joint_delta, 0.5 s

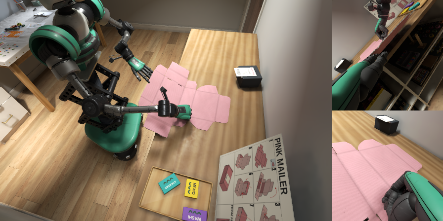R joints 41 31 -11 67 61 -69 -15, 616 -289 815, -10 33 -94, 96 28 0, 0, tips 21 44 80, 18 46 123, 6 44 74, -10 40 66, -22 39 60. L joints 42 34 -72 132 9 -71 49, 357 -54 846, 16 -12 -98, -78 59 -20, 29, tips 55 -104 74, 27 -143 97, 4 -153 102, -17 -144 98, -40 -123 85. Torso joints 242. Base. Camera 616 -870 1591, -9 61 -79, 100 7 -6

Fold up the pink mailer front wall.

R497496497487496508492500t500501500i497517505m500500500r500501500l500500500 L565468556462556522473499t500500500i500500500m500500500r500497498l500501501 T499 B500500500
